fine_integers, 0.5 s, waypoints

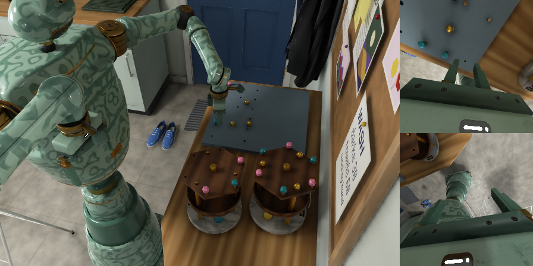R 273 -200 419, 0 0 -100, 0 -100 0, 110. L 382 358 116, 0 0 -100, 38 -93 0, 34. Base. Camera 744 -541 1016, -32 63 -71, 91 41 -5
27333,-20029,41861,-31408,-5,24,11000,38175,35753,11604,30797,6052,59,3425,0,0,0

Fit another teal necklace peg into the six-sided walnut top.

27339,-20029,41856,-31417,-5,14,11000,34233,41121,6026,31016,4974,21,3425,-3,-16,-1
